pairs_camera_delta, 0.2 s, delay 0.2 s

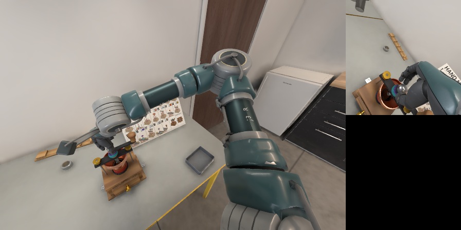R -242 126 430, 0 78 62, -85 -33 41, 29, tips 15 25 124, 24 69 125, 6 69 125, -10 41 66, -21 39 60. Base. Camera 587, 0 -79 -61

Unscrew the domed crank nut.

position x=+1 y=-4 z=+6 rotation rx=-0.2 ry=-0.1 rz=+0.1 grip=-1 thumb thumb_x=+0 thumb_y=+0 thumb_z=+0 index index_x=+0 index_y=+0 index_z=-1 middle middle_x=+0 middle_y=-1 middle_z=-1 ring ring_x=+0 ring_y=+0 ring_z=+0 little little_x=+0 little_y=+0 little_z=+0 | base forward=+0 left=+0 turn_left=-0.1
